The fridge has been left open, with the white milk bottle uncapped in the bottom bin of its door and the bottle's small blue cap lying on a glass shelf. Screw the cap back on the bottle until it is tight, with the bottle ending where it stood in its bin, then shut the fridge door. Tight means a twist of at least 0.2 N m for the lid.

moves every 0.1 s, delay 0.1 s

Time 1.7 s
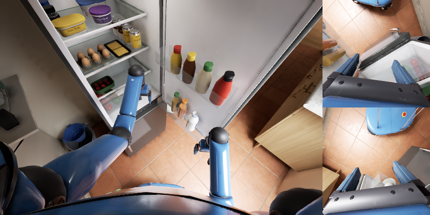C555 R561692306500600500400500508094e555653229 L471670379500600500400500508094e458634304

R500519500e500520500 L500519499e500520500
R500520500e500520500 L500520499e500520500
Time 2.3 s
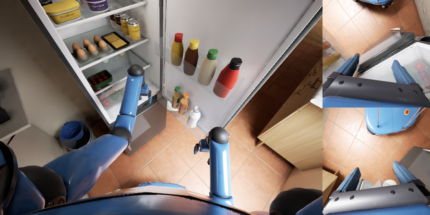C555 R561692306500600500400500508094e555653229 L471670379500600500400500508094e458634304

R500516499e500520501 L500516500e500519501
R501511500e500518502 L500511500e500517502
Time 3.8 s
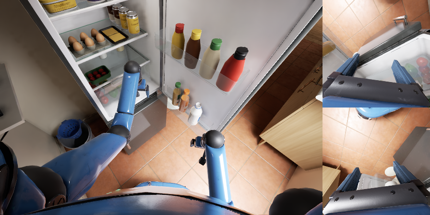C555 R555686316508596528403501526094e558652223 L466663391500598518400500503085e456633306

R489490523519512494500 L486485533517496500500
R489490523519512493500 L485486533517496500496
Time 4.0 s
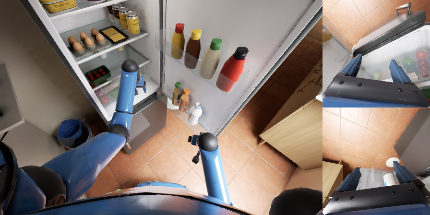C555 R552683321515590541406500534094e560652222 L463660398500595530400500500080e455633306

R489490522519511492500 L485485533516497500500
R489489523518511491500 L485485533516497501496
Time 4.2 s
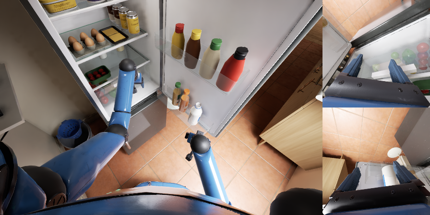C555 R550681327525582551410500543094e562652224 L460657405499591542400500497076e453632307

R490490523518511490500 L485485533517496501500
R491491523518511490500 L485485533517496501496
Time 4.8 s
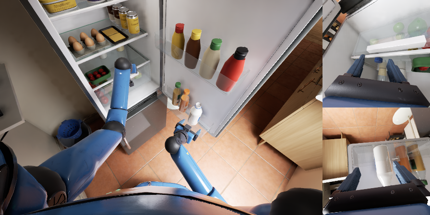C555 R544675342557547567424500565094e556654240 L450647427491570571401500488064e451630310

R493491517512509489500 L490490520510498501500
R494492514510507490500 L492492515508498502500
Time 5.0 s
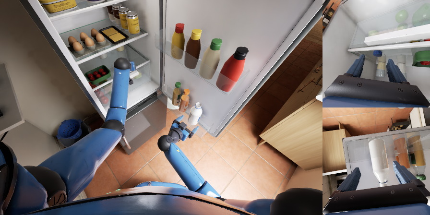C555 R542673347566534567429500570094e551653246 L447644433490563577401500486064e450629311

R496495509507505493500 L495494510506499501500
R497497505504503496500 L498496506504499500497
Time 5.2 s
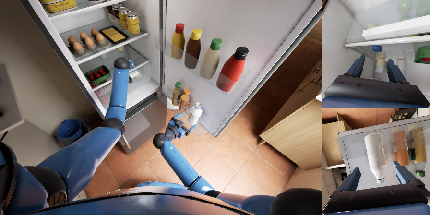C555 R541672349572524566433500574094e548653249 L446643436488559580401500485064e450628311

R499498502 L499498502502499500497
hold
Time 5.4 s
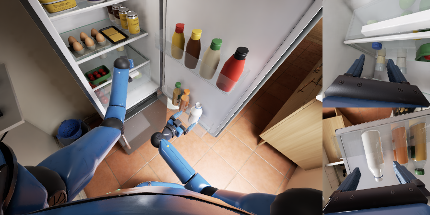C555 R540671350573521565434500575094e547653250 L445642437487557581401500484063e450628311

R500500500500500500500
hold
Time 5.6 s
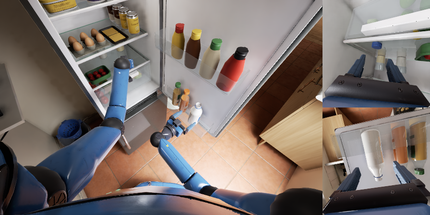C555 R540671350573521565434500575094e547653251 L445642437487556582401500484061e450628311

hold
hold
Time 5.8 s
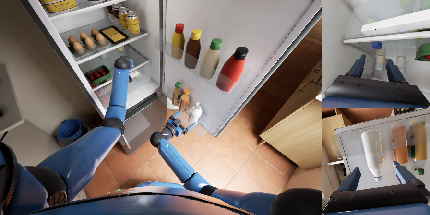C555 R540671350573521565434500575094e547653251 L445642437487557581401500484061e450628311

R506501503 L500503503
R512503507 L499508508
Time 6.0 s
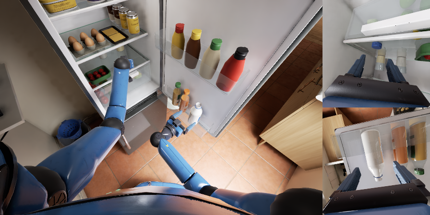C555 R541671351573521565434500575094e547653251 L445643437487557581401500484061e450628312

R518505512 L499513514
R524507517 L498516518
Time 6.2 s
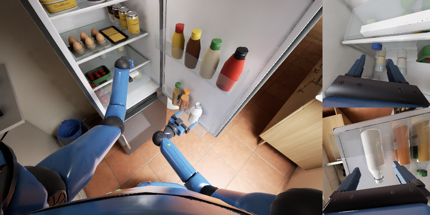C555 R545672354574521565434500575094e548653251 L445645441487557581401500484061e450626314

R526507520 L498518518
R525506521 L498517516500500500496
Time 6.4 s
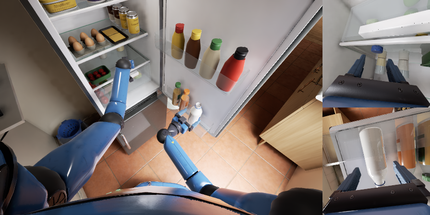C555 R551674358574521564434500575094e548652252 L445650445487557581401500484061e450622317

R521505518 L498514512
R517503515 L498511509500500500495
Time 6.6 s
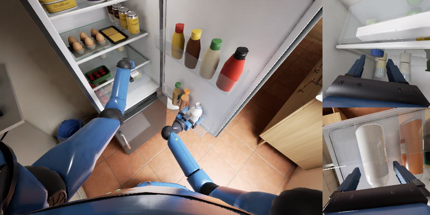C555 R556675362574521564434500575094e548652254 L444653448487557581401500484061e450619320

R511501510 L499507505
R506500505 L499504502
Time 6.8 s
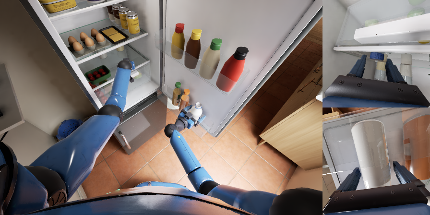C555 R559676365574521565434500575094e549652255 L444655449487557581401500484056e450617321

hold
L500500500
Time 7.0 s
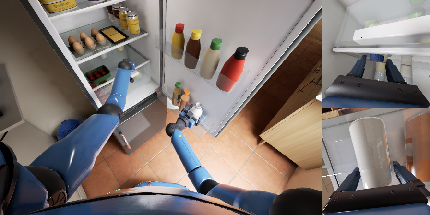C555 R559676365573521565434500575094e549652256 L444656449487557581401500484056e450616322

hold
R500500500
R501500500500500500460 L500499500500500500460
R500499500500500500460 L500499500500500500460
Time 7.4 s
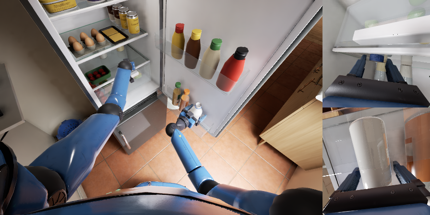C555 R559676365573521565434500575094e549652255 L444656449487557581401500484056e450616322

R500499500500500500460 L500500500500500500460
L500500500
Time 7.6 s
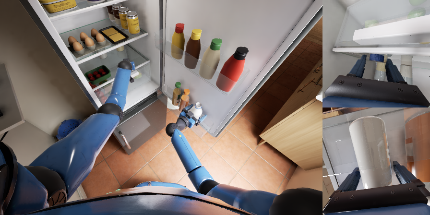C555 R559676365573521565434500575094e549652255 L444655449487557581401500484048e450616322

L500499500500500500460
R500500499500500500460
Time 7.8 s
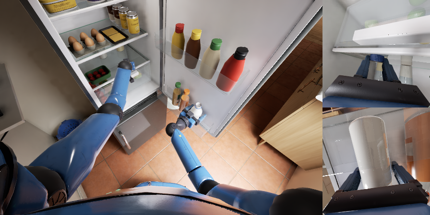C555 R559676366573521565434500575073e549652256 L444656449487557581401500484037e450616322

R500500499500500500490
R500500499500500500490
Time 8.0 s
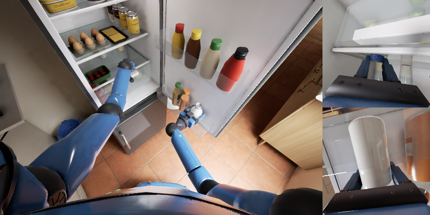C555 R559676365573521565434500575072e549652255 L444655449487557581401500484036e450616322

R500500499500500500490
R500499499 L500499499
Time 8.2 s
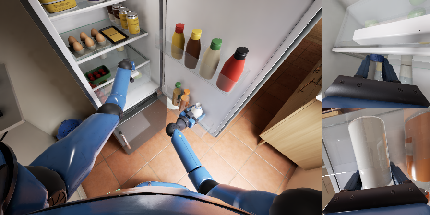C555 R559676365573521565434500575072e549652255 L444655449487557581401500484036e450616322

R500496500 L500498498
R500487500 L500495497
